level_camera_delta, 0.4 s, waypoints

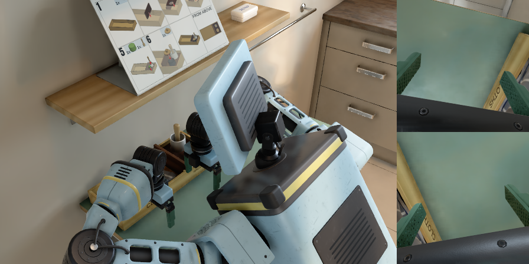R -24 916 955, -2 100 1, 73 2 -68, 110. L -160 917 810, -1 100 2, -74 -2 67, 110. Base. Camera 1052, -2 61 79, 100 4 0

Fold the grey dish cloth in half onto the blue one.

R511499492500500499500 L508498491500500499500 B500500500
